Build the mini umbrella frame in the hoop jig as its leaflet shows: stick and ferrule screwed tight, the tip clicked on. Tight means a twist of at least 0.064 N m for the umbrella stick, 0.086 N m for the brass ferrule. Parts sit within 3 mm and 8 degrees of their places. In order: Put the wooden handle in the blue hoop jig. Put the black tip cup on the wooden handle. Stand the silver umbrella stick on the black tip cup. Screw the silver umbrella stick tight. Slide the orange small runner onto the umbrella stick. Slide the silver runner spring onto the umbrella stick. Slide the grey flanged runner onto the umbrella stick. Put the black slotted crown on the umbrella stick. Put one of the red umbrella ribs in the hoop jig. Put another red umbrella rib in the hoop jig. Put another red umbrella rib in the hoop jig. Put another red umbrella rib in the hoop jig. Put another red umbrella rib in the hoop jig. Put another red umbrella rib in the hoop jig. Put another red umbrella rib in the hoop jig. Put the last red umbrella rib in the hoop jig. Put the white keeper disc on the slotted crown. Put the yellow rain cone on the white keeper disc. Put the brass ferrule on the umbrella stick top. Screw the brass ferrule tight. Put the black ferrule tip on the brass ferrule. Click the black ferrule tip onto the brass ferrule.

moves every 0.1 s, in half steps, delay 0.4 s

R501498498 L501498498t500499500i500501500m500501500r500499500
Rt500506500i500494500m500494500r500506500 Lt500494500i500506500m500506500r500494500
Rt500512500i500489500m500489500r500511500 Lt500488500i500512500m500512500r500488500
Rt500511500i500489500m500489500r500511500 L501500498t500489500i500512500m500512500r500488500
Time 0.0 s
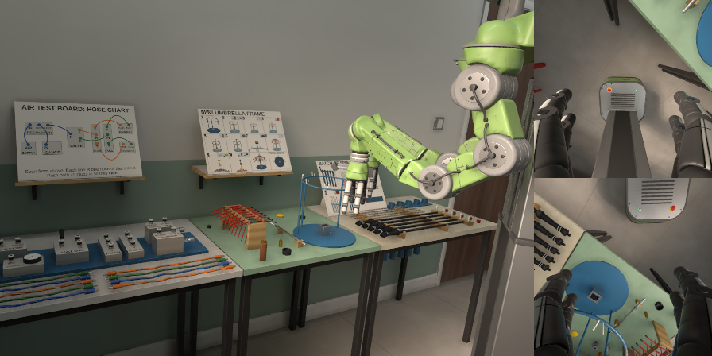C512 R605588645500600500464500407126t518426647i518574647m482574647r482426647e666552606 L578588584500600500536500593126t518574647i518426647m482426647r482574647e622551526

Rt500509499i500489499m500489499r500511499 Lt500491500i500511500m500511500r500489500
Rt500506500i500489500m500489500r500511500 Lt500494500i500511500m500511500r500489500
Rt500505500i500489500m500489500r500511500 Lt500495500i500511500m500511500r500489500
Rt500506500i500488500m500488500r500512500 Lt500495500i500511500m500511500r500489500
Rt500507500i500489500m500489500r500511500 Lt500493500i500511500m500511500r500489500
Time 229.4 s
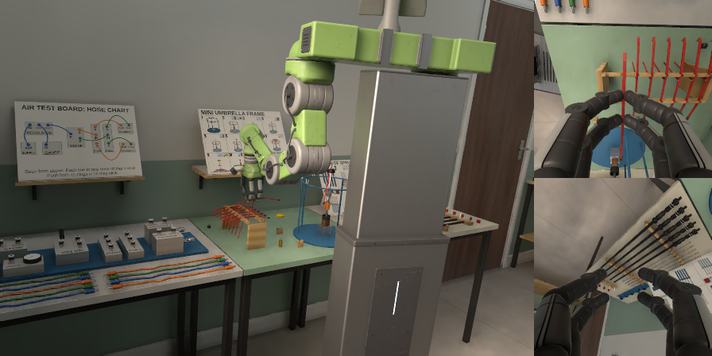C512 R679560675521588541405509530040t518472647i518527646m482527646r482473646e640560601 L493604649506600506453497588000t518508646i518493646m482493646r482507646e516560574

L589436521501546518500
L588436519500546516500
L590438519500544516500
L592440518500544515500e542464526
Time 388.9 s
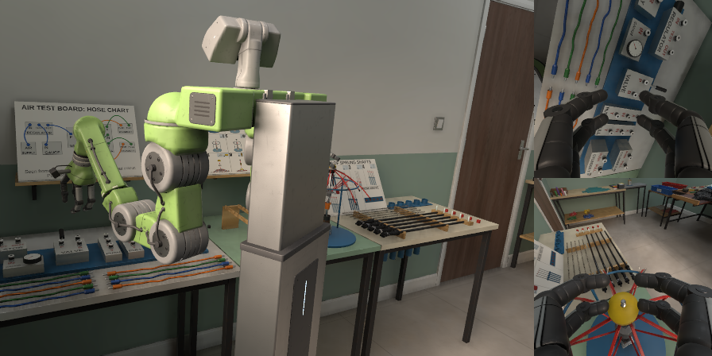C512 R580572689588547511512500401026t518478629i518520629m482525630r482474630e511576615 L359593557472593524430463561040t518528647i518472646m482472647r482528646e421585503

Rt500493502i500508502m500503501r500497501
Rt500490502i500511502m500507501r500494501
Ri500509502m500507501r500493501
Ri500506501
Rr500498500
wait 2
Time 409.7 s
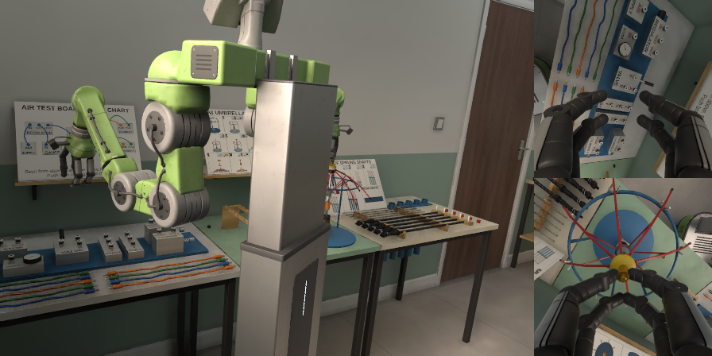C512 R571567691500600500453500412009t518488646i518513646m482505645r482495646e536530627 L359573557472593524430463561040t518528647i518472646m482472647r482528646e421565503

R520500497502620501500e512498502
R520500493500620500500e511500501
R518500489500620500500e510502499
R515500486502622501500e508504493
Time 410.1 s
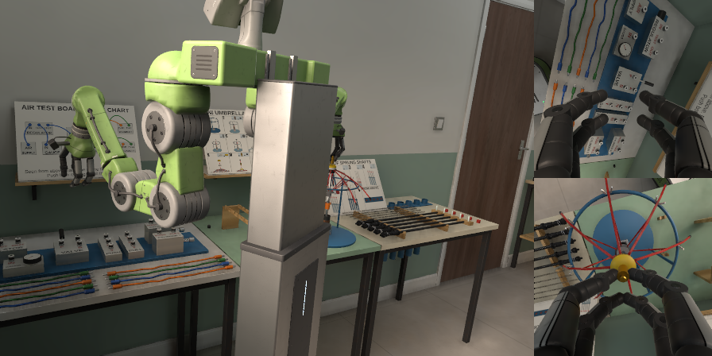C512 R574567693500600500402500480009t518488646i518513646m482505645r482495646e538528629 L359573557472593524430463561040t518528647i518472646m482472647r482528646e421565503

R513500482502622501500e506506490
R511500481500620500500e503506490
R507500479500620500500e501508489
R503500479500620500500e500510488
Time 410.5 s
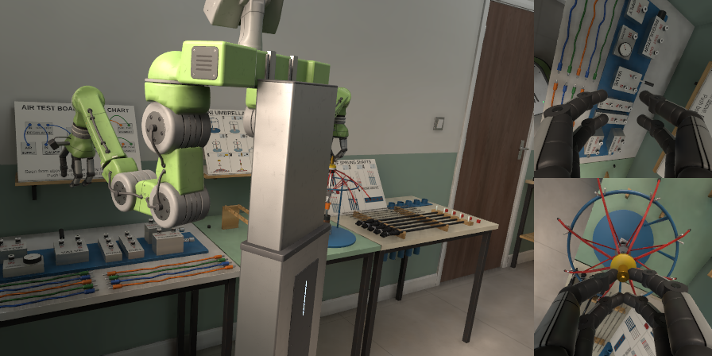C512 R578567692500600500422500562009t518488646i518513646m482505645r482495646e540528629 L359573557472593524430463561040t518528647i518472646m482472647r482528646e421565503

R498500478500622500500e498510487
R494500478500622500500e496508486
R490500481500620500500i499476488e494508487
R487500483500620500500i499476488e493508489
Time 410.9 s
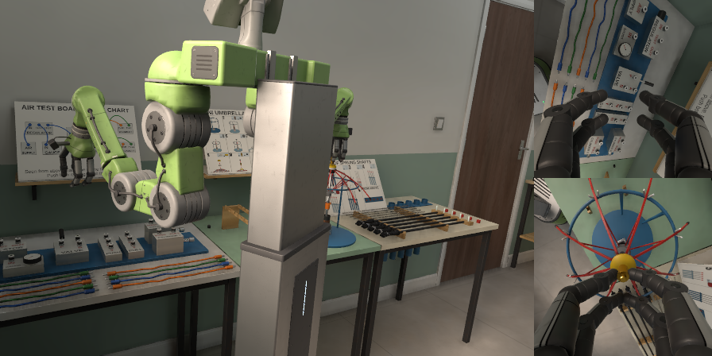C512 R580567689500600500498500600009t518488646i518513646m482505645r482495646e541529627 L359573557472593524430463561040t518528647i518472646m482472647r482528646e421565503

R486500488502612501500i499476488e492510493
R491500492500572500500i499476488e495508497
R496500495499528502500i499476488
Rt501515493i498476488
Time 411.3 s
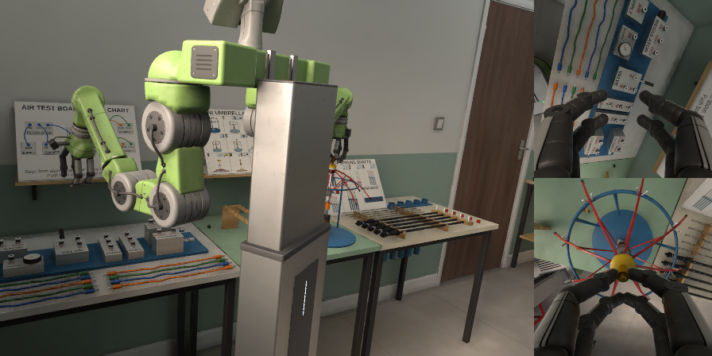C512 R578567685500600500576500565009t518488646i518513646m482505645r482495646e540531624 L359573557472593524430463561040t518528647i518472646m482472647r482528646e421565503

Ri498476488
Rt501512495i499482492m500483492r500517491
Rt500504499i500493498m500494498r500506498
Rt499500500i500501500m500501500r500499500
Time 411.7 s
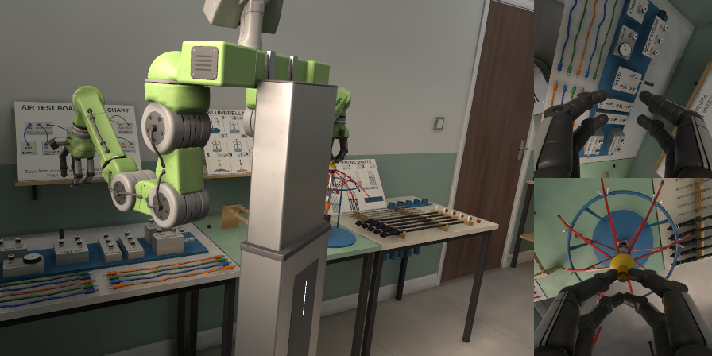C512 R576567684500600500596500527009t518488646i518513646m482505645r482495646e538532623 L359573557472593524430463561040t518528647i518472646m482472647r482528646e421565503

Rt499499500i500501500r500499500
Rt500498499i500502499m500502499r500499499
Rt500498500i500502500r500498500
Rt500494500i500506500m500507500r500493500
Rt500493501i500507501m500511501r500488501
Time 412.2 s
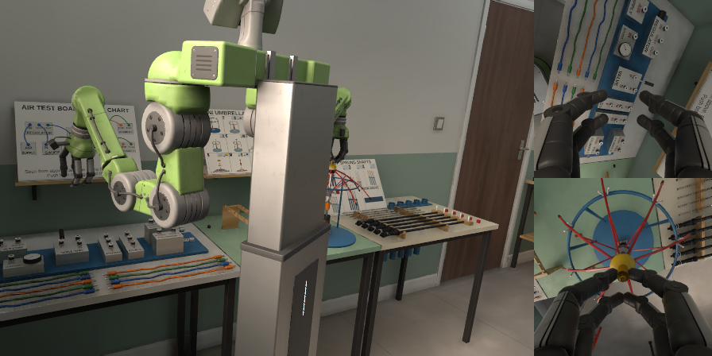C512 R576567684499600500596500527010t518487647i518513646m482506646r482495646e539532623 L359573557472593524430463561040t518528647i518472646m482472647r482528646e421565503

Rt501495500i500504500
Rt501499500i500501501m500507501
R502498497500492500500r500497500
R507498499501452498500i500499500
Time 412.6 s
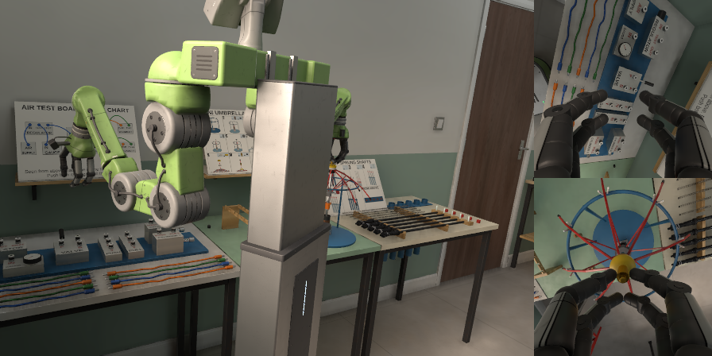C512 R577567684499600500596501527015t518485646i518516646m482508645r482492646e539532623 L359573557472593524430463561040t518528647i518472646m482472647r482528646e421565503

R514498503501406498500i500499500r500499500
R516498509500384500500
R514496512500380500500
R508498514502380501500e506486513
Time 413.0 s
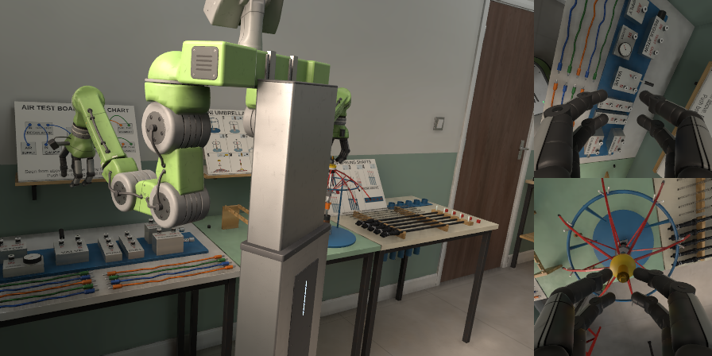C512 R577567684500600500596500529025t519480647i518521647m482519646r482481647e539532623 L359573557472593524430463561040t518528647i518472646m482472647r482528646e421565503

R504498514503380499500e506496515
R501496514501380498500e503498515
R497496514501380498500e501496514
R492498514500380500500e499498513
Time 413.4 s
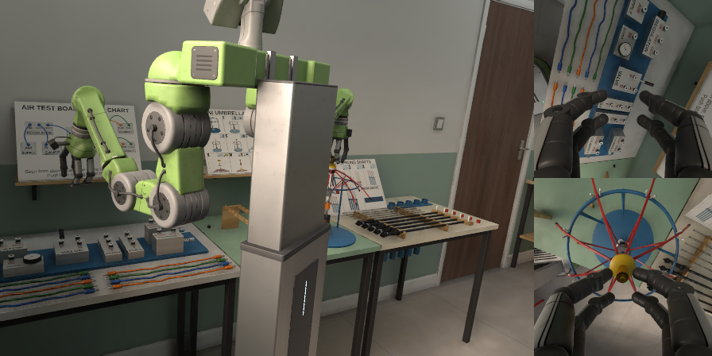C512 R579567687500600500549500587024t519480647i518520647m482520647r482480647e540527624 L359573557472593524430463561040t518528647i518472646m482472647r482528646e421565503

R490498510502380501500e499498511
R488498509502380501500e495500509
R485498506501380498500e493502505
R483498502501380498500e489502503
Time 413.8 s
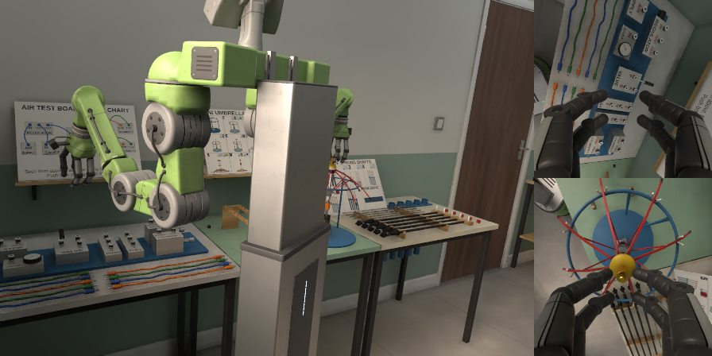C512 R580567690500600500465500594024t519480647i518520647m482520647r482480647e541526627 L359573557472593524430463561040t518528647i518472646m482472647r482528646e421565503

R481498496500380500500e489504499
R482498492500380500500e490506497
R484498488500380500500e490508494
R485498487500380500500e491506492
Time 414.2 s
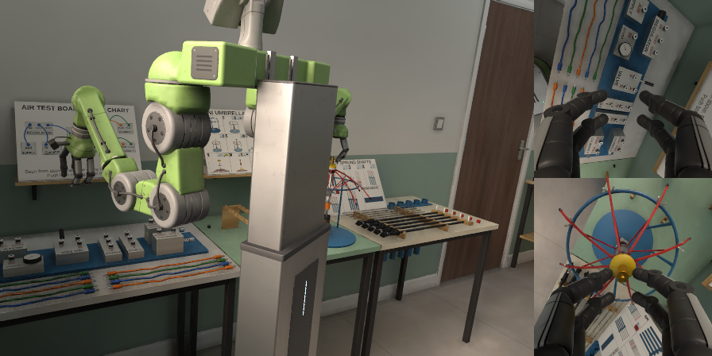C512 R577567693500600500405500533024t519480647i518520647m482520647r482480647e540525629 L359573557472593524430463561040t518528647i518472646m482472647r482528646e421565503

R488498484500380500500e492506491
R490498481500380500500e493506489
R494498478500380500500e494506487
R498498478500380500500e496504486
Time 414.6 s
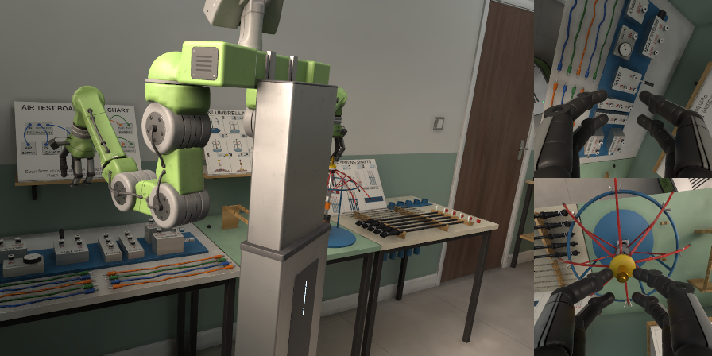C512 R573567692500600500415500448024t519480647i518520647m482520647r482480647e537527628 L359573557472593524430463561040t518528647i518472646m482472647r482528646e421565503

R503498479500380500500e500502488
R507498479500380500500e503504490
R510498483500386500500t500503500i500497500m500497500r500503500e504504493
R507500488500428500500t500505500i500495500m500495500r500505500e504500498
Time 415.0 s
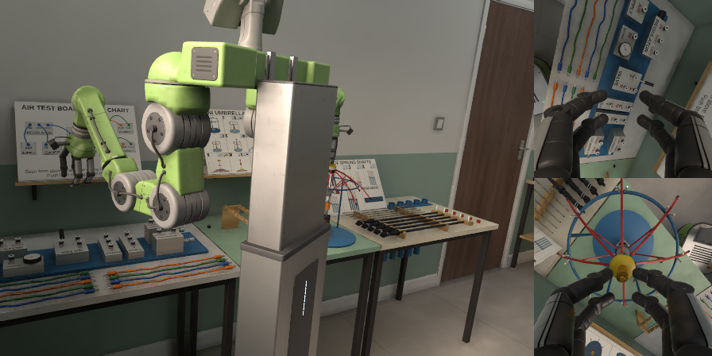C512 R571567689500600500485500401024t519480647i518520647m482520647r482480647e535528625 L359573557472593524430463561040t518528647i518472646m482472647r482528646e421565503

R504498493500472500500t500505500i500495500r500505500e503498499
Rt500505500i500495500m500495500r500505500e502500501
Rt500505500i500495500m500495500r500505500
Rt500505500i500495500m500495500r500505500
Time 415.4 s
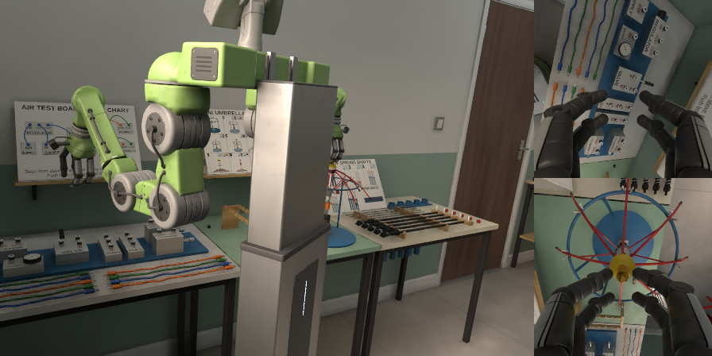C512 R572567686500600500565500424023t519481647i518520647m482519647r482481647e535529622 L359573557472593524430463561040t518528647i518472646m482472647r482528646e421565503

Rt500499500i500499500m500495500r500505500
Rt500499499i500500499m500495500r500506500
Rm500495500r500506500
Rm500495500
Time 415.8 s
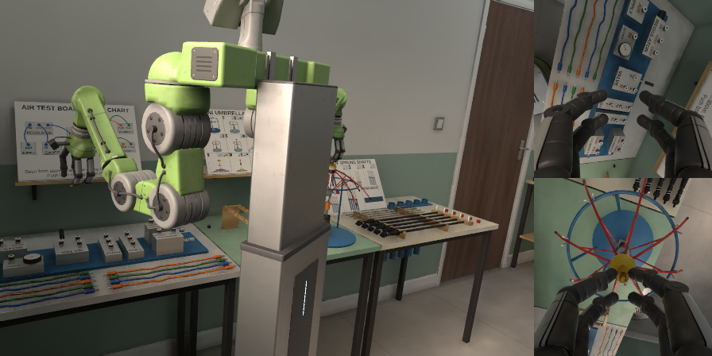C512 R572567685500600500574500433013t519486647i518515647m482513647r482487647e535529622 L359573557472593524430463561040t518528647i518472646m482472647r482528646e421565503

Rt500508498i500489496m500492496r500508496
Rt500514495i500480492m500484491r500516491
Rt500518492i500474488m500478486r500523486
hold
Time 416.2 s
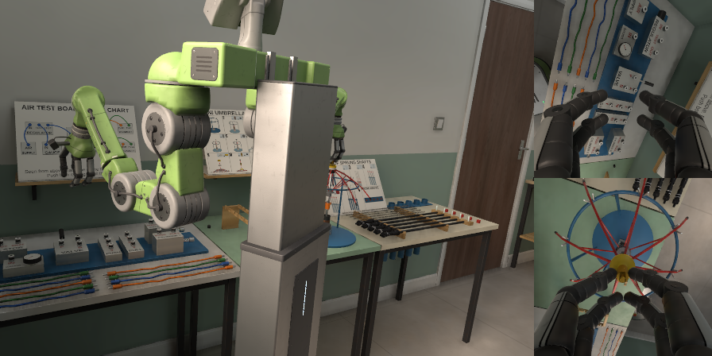C512 R572567685500600500574500433014t519485647i518515647m482508647r482493647e535529622 L359573557472593524430463561040t518528647i518472646m482472647r482528646e421565503

R499498497500508500500t500517492i500475488m500478488
R496498502500550500500m500479488
R492498509500596500500
R492498514500618500500e502510517
R496498516500622500500e502500517
